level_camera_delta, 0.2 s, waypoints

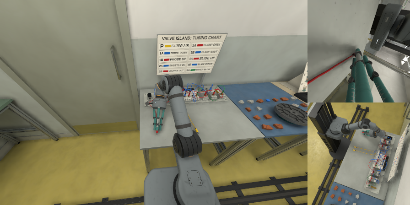R 25 608 378, -9 57 -82, 83 -41 -38, 28. Base. Head -5 44. Camera 636, 0 69 72, 100 0 0

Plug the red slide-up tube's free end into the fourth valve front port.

R500505500501500500500 B500500500
